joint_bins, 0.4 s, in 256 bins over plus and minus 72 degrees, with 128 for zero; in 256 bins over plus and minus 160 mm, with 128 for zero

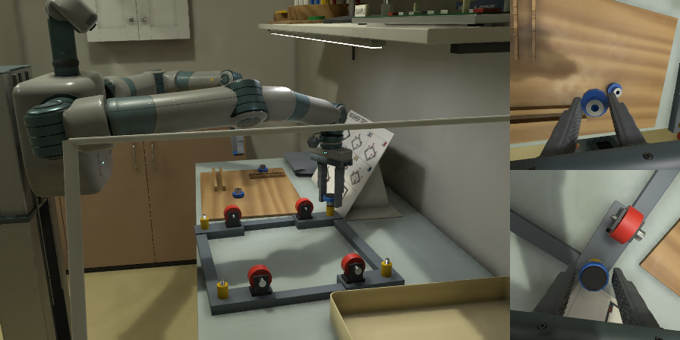R joints 96 -6 -122 41 -61 75 12, 763 25 71, 0 -1 -100, -49 87 -1, 54. L joints 87 74 -84 113 -76 79 53, 515 375 146, 4 -34 -94, 26 -91 34, 40. Torso joints 662. Base. Camera 401 -1333 594, 10 95 -29, 99 -11 -3

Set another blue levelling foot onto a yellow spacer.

135 136 133 142 127 126 114 107 123 123 138 132 150 108 126 1 128 128 128 128
